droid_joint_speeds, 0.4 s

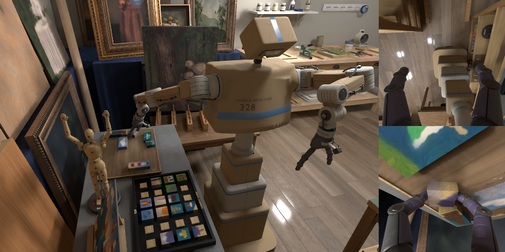R joints -57 43 -108 34 49 -20 150, -431 -588 769, -24 -29 -93, 76 -65 0, 48, tips 0 -32 146, 0 32 147. L joints 110 7 -101 87 -82 20 -100, 395 104 1023, 0 0 -100, 0 -100 0, 126, tips 0 75 146, 0 -74 147. Torso joints 534. Base. Camera 1009 -596 1648, -83 23 -50, 25 97 2

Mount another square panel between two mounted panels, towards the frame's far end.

[-0.01, 0.03, 0.00, 0.07, 0.03, -0.02, -0.03, 0.75, 0.000, 0.020, -0.003, 0.000, -0.029, -0.006, 0.00, 0.00, 0.00, 0.00, 0.00, 0.00, 0.00, 0.00, 0.000, 0.000, 0.000, 0.000, 0.000, 0.000, 0.000, 0.000, 0.000, 0.000]
